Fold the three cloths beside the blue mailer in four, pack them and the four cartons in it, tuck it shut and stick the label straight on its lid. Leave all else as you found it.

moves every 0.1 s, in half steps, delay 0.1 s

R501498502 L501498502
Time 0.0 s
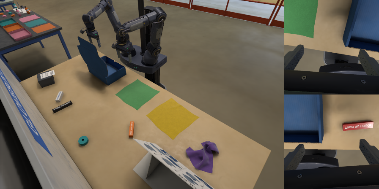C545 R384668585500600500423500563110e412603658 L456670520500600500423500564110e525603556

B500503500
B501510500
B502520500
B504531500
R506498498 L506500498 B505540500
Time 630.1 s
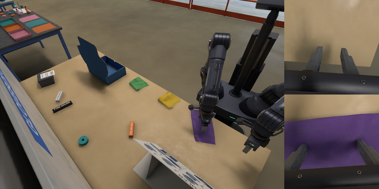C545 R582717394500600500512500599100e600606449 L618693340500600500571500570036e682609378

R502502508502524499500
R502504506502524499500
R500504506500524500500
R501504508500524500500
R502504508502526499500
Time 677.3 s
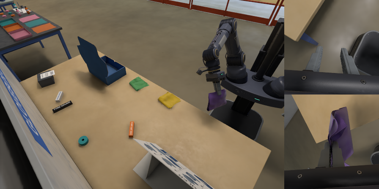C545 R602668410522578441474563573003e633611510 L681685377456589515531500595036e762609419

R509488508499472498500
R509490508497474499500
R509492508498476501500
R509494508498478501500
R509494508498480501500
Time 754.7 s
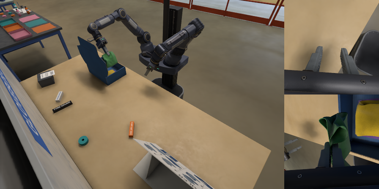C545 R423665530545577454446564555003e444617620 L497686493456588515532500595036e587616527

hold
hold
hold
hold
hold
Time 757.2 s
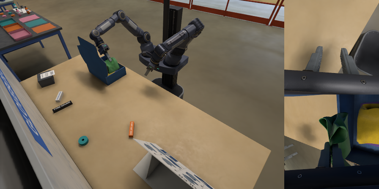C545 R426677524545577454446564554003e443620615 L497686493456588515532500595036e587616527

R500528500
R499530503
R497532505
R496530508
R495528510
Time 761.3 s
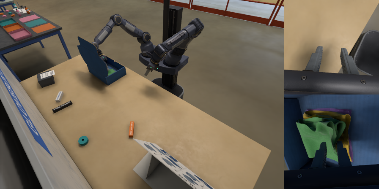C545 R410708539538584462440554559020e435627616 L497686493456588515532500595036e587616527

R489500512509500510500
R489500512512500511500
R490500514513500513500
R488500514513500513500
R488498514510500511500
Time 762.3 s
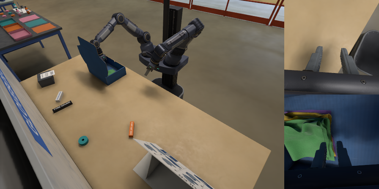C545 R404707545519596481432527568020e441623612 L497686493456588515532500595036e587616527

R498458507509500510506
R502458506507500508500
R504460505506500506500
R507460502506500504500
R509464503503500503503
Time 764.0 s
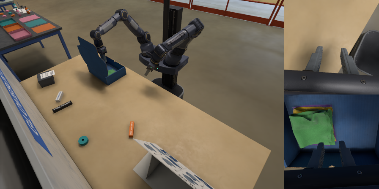C545 R406689547509599491431513571030e449616613 L497686493456588515532500595036e587616527

R479488532503520503500
R474488538505524503503
R470488543505528503500
R467488547506530504500
R466490551508532504500
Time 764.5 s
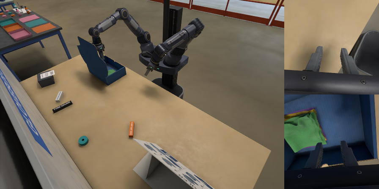C545 R400686556506600493447509584036e450615617 L497686493456588515532500595036e587616527

R466492551508534504504
R466492551508534504500
R468494550508534504500
R467498549505534503500
R467500547503534501504
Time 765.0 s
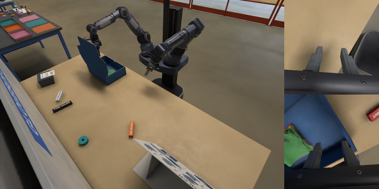C545 R390684569501600499475502597040e450614620 L497686493456588515532500595036e587616527

R469502546503534501500
R471504545503534501500
R472506543500534500500
R472508543500534500504
R471512545500534500500
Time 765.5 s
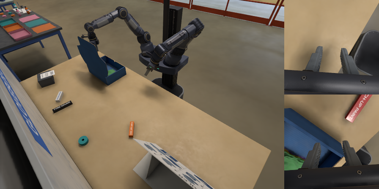C545 R381685582500600500511500599048e447615622 L497686493456588515532500595036e587616527

R472514543500534500503
R470516543501534502500
R470518543501534502500
R472522543500534500500
R472524543500532500500
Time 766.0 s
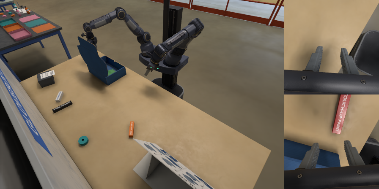C545 R373690594500600501543499590051e443617623 L497686493456588515532500595036e587616527

R473530540498528501500
R476536535498522501503
R480538528500516500500
R486532521501510502500
R490524516501508502500
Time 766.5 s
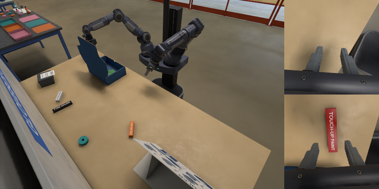C545 R366699603501600500561500580054e439620624 L497686493456588515532500595036e587616527

R497514509
R497506505500502500500
hold
hold
hold
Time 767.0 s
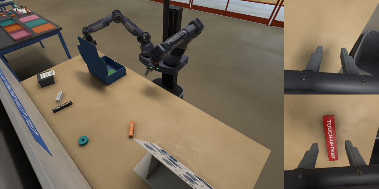C545 R364703605500600500564500577054e438622624 L497686493456588515532500595036e587616527

hold
R504512499500500500496
R505528496500500500492
R505542496500498500500
R506546498498498501489
R506542498
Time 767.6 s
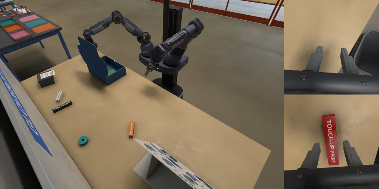C545 R365711605500600500563500578043e436623623 L497686493456588515532500595036e587616527

R504534499
R502518499
hold
R501498502
R501498502500500500491
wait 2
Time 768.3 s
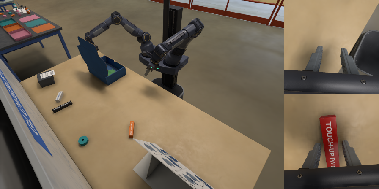C545 R365716604500600500563500578043e435625622 L497686493456588515532500595036e587616527

hold
hold
hold
R503498501500500500491
hold
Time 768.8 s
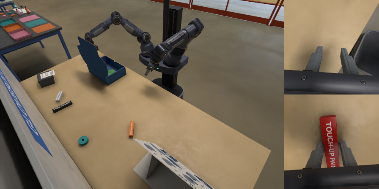C545 R365716604500600500563500578027e435625622 L497686493456588515532500595036e587616527

hold
hold
R501498502501500502490
hold
R503500501500500500500
R502500499
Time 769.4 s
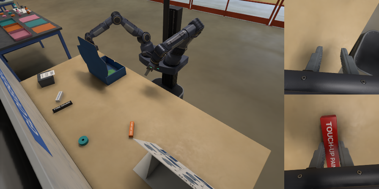C545 R366716604500600500563500578025e435625622 L497686493456588515532500595036e587616527

hold
hold
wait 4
R501492502
R501484502500498500500
R500472500500496500500
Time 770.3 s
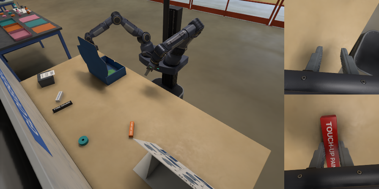C545 R365715604500600500563500578025e435625622 L497686493456588515532500595036e587616527

R502460499501494502500
R503448497501492502500
R503442495500490500500
R504446492500484500500
R507450489500474500500
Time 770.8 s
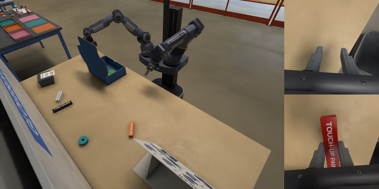C545 R366702603499600500555500584025e439621624 L497686493456588515532500595036e587616527

R511454482500468500500
R515458474500464500500
R519464468500464500500
R522470465500464500500
R524476463500464500500
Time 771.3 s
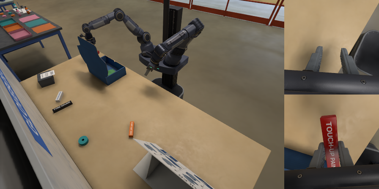C545 R369692596499600500528500596025e441618624 L497686493456588515532500595036e587616527

R524482463500464500500
R523488461500464500500
R522494459500464500500
R524496456499464498500
R525496454500464500500
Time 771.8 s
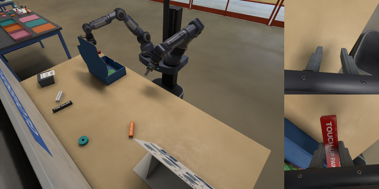C545 R376688584500600500490500599025e443617622 L497686493456588515532500595036e587616527

R526496451500464500500
R527496449500464500500
R527496449500464500500
R526496451500464500500
R525498454500464500500
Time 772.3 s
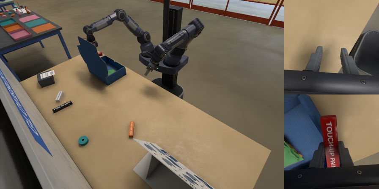C545 R382688571500600500460500592025e444618618 L497686493456588515532500595036e587616527

R523500455500466500500
R524512456500466500500
R520532460500470500500
R517558469498476501500
R511576482498482501500
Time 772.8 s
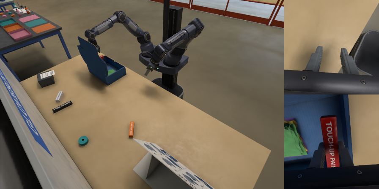C545 R387693559499600500434499575025e444620613 L497686493456588515532500595036e587616527

R504574492
R502562499500498500500
R501548502
R501538502
R501524502
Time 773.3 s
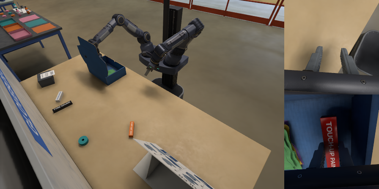C545 R388711557499600500429499571025e441624609 L497686493456588515532500595036e587616527

R503514501
R501510502
R501508502
R501506502
hold
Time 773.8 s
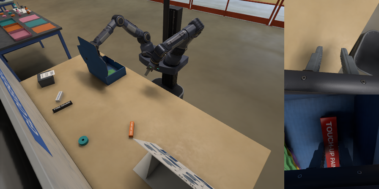C545 R388715557499600500429500571025e440626608 L497686493456588515532500595036e587616527

R501500502
hold
hold
R501500502500500500510
R501500502500500500503
R501500502498500501513
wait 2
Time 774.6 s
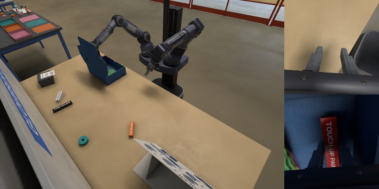C545 R388715557500600500430500571028e440626608 L497686493456588515532500595036e587616527

hold
hold
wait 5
R503496501 L502498499500498500500
R503494501 L504498499500496500500
R500490500 L507498496501492497500
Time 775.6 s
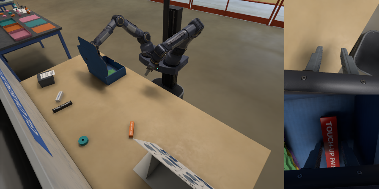C545 R388715557500600500430500571038e440626609 L498685492456588514531500595036e587616527

R500488500 L508500493503488497500
R501484502 L511498488503484497500
R501478502502500499500 L514498485503480495503
R503472501 L517498482504476494500
R503470501 L520500477504472494500
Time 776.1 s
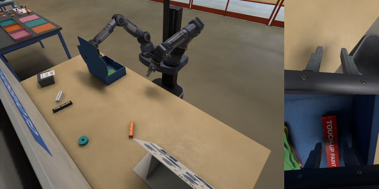C545 R388711557500600500430500571038e441625609 L500685489457590511517496599036e587615528

R501466502 L522498476504470494500
R501462502 L524498475506468492500
R503462503 L525498473506466492500
R506460504 L524498471506464492503
R504458507501500502500 L525498473506464492500
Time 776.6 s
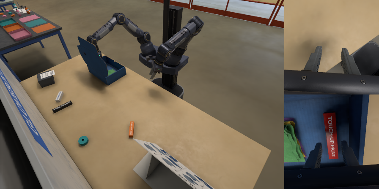C545 R389700558500600501430500571038e443622611 L507685481462592502482490598042e586613531

R505458509 L523500474506466492500
R507464508 L523498474506466494500
R507468508 L525498473506466492500
R509474510 L525498475506464492500
R510480511 L525500475506464492503
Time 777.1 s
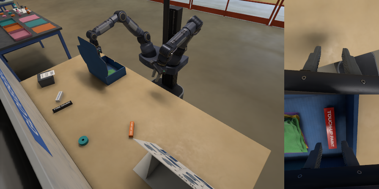C545 R390691559499600501430499571038e445619613 L513685474468595497453487588042e585613531

R511484513499502498500 L525500475506466492500
R511486515 L525498473506466492504
R514488517500502500500 L525498473506466494500
R517488520500504500500 L525498475506466494500
R518488522 L525498475508464491500
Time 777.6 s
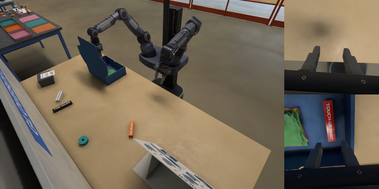C545 R393688563500600501431499572038e448616617 L519685466477597494427487567046e583613529

R518490524500502500500 L524498475508466491500
R521492525500502500500 L525500475506466492500
R524492528500504500500 L526498477506466492503
R524490530 L526498477506464492500
R525490532500502500500 L524498475506464492504
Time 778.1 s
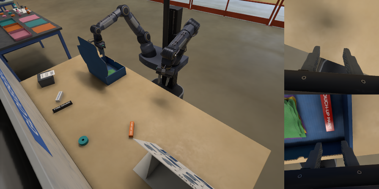C545 R400685570500600501433499574038e453610625 L527685458488599494407490534046e579616525

R526494534500502500500 L524498475506466492500
R528494533500504500500 L525498475506466492500
R530494532 L524498477506468492500
R528496533 L521498481504472494500
R522498529499502498500 L518498484504476494500
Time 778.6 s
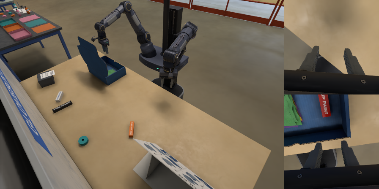C545 R407684579499600501434499576038e458606635 L533685451496600497400496504050e574619520

R521498525 L515498487503478495503
R517498520 L511498490503482495500
R514498518 L512498492503486497500
R508498512500502500500 L506500494502492499500
R507500508 L505498496500494500500
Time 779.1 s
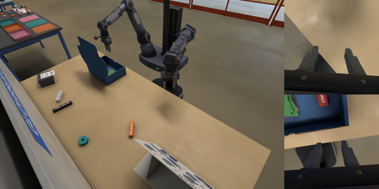C545 R411684583500600500436500576038e461605640 L536685448500600500401500489053e572622518

hold
hold
R501498502
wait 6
L499500503
hold
hold
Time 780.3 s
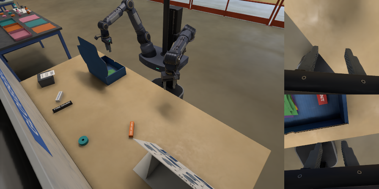C545 R411684584500600500436500577038e461605641 L536685448500600500401500487053e572622518

hold
R501496502 L501494502
R501488502e502490493 L501488502e504494494
R501478502e502476493 L501478502e504482494
R503468501e501466496 L503466501e501468497
R501460502e499462498 L501458502e497462499
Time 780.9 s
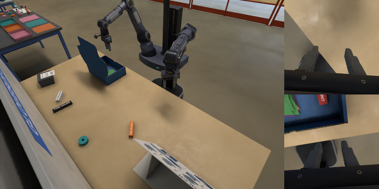C545 R411679584500600500436500577038e462600640 L536681448500600500401500487053e573618517

R501450502e499460498 L501448502e497460499
R501448502e500460500 L501448502e497462499
R501452502e499460498 L501452502e497460499
R501460502e499460496 L501460502e497462499
R501460502e497460497 L501458502e497462499
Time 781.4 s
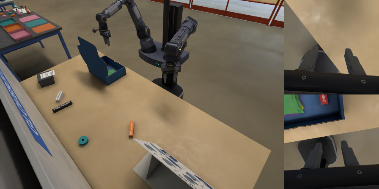C545 R411668584500600500436500577038e462591640 L536669448500600500401500487053e572609517

R501460502e497460499 L501460502e499460498
R501460504e499460498 L501460504e499460498
R501458502e499460498 L501458504e497462499
R501458502e499460496 L501458502e497462499
R501460502e499460496 L501458502e499462496
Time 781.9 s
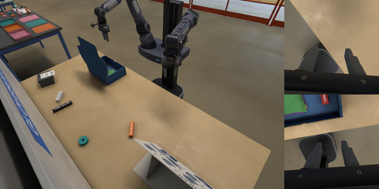C545 R411655584500600500436500577038e462578640 L536657448500600500401500487053e572595517

R503458501e497460497 L503458501e499462496
R501458502e497460499 L501456502e497460499
R501460502e499460496 L501458502e497462499
R501462502e499460496 L501460502e499462498
R501462502e497460497 L503462501e499462498
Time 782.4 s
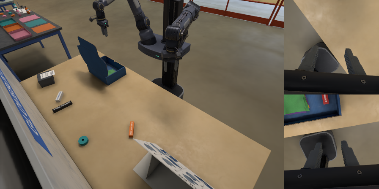C545 R411645584500600500436500577038e462567640 L536646448500600500401500487053e572584517

R501458502e497460499 L501460504e497462499
R501458502e499460498 L499458504e497462499
R501464504e499462496 L501462502e499464496
R501472504e496462495 L501470502e499464496
R501482502e496474495 L501482502e499474496
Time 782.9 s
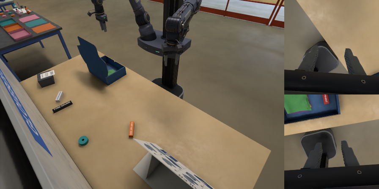C545 R411635584500600500436500577038e462556640 L536636448500600500401500487053e572573517

R501492502
hold
hold
hold
hold
B500500499
